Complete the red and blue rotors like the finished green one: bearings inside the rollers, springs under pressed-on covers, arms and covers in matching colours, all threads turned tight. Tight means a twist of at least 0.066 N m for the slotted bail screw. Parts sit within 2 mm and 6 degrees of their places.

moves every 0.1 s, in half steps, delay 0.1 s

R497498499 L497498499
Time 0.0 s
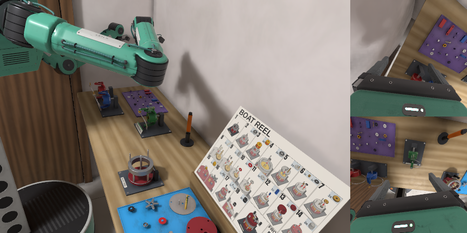C530 R471612530500600499568500427110e485570438 L421642637500600501568501427110e366623570

R497492499 L497492499
R496478500e500482504 L497478499e502478503
R496460500e500464504 L498462501e502460503
R496450500e500454504 L496450500e502450503
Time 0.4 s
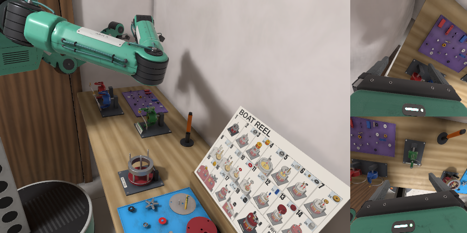C530 R471610530500600499568500427110e485568438 L421639637500600501568501427110e366622570

R496450500e500456504 L495452499e502452503
R497456499e500458504 L497458499e501454502
R498472501e499470503 L498472501e501464502
Le499484503
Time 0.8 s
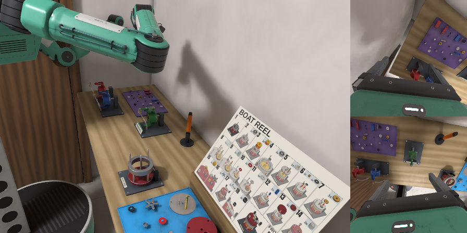C530 R471600530500600499568500427110e485559438 L421630637500600501568501427110e366612570

hold
hold
hold
hold
B500499498
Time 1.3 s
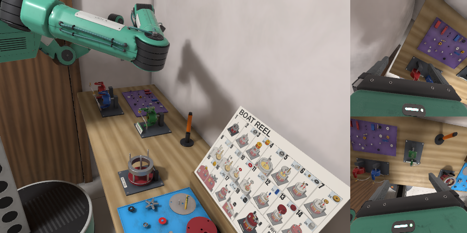C530 R471600530500600499568500427110e485557438 L421630637500600501568501427110e365611570

B500494490
B500486478
B499477464
B499470453
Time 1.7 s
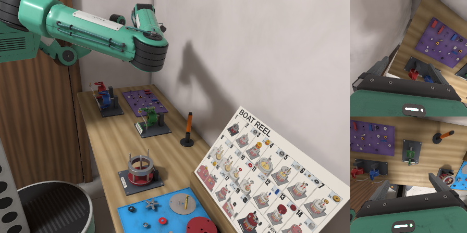C530 R473600525500600499566499425110e485557432 L426630634500600500566500425110e370611568

B498464443
B498458434
B497454427
B497452423
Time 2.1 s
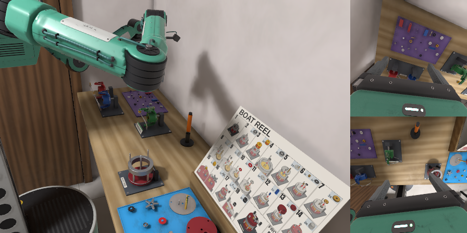C530 R487600490500600499553499415110e483557397 L458630605500600500553500415110e391611549

B496450420
R495496499 B496450419
B496451422
B497454427
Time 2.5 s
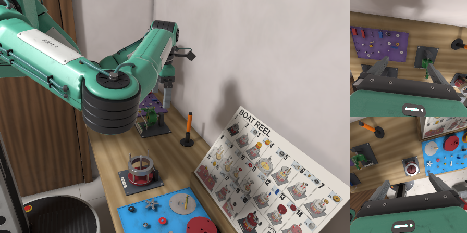C530 R496600438499600500533500405110e471557348 L494630557500600501532501405110e416611518

B497457432
B498463440
B498470451
B499477463
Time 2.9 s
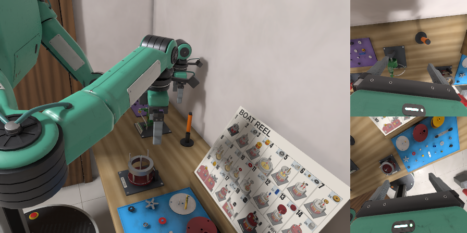C530 R493600393499600500514500401110e452557310 L514630509500600501513501401110e431611487

B500485475
B500493488
hold
hold
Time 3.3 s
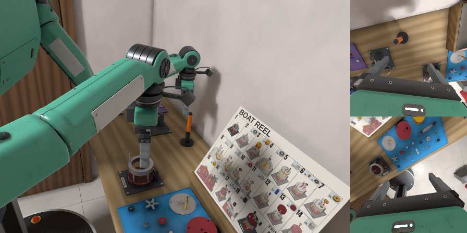C530 R490600375499600500506500400110e442557296 L520630489500600501505501400110e435611474

hold
hold
hold
hold
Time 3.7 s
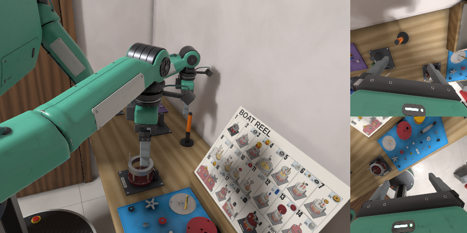C530 R490600376499600500506500400110e442557296 L520630490500600501505501400110e435611474

hold
hold
hold
hold
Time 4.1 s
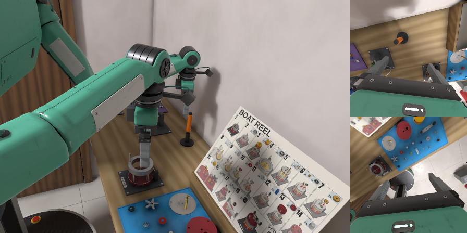C530 R490600375499600500506500400110e442557296 L520630490500600501505501400110e435611474

R497498499 L497498499
hold
hold
hold
